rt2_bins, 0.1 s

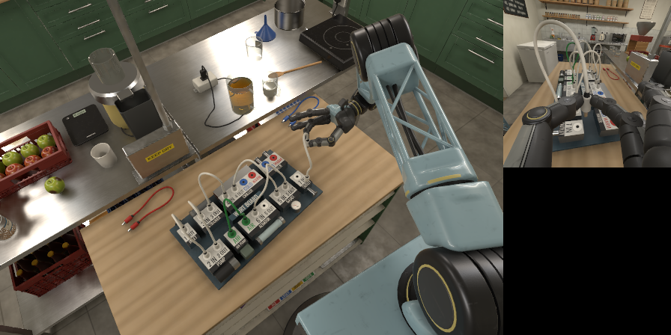R 653 -162 222, -5 98 -20, 100 6 2, 8, tips 0 -18 175, 30 94 177, 0 14 177, -30 95 177. Base. Camera 121 306 1087, 51 -22 -83, -48 -87 -7

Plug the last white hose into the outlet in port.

0 129 137 127 134 129 136 255 128 128 128 128 128 128 128 128 128 128 128 128 128 128 128
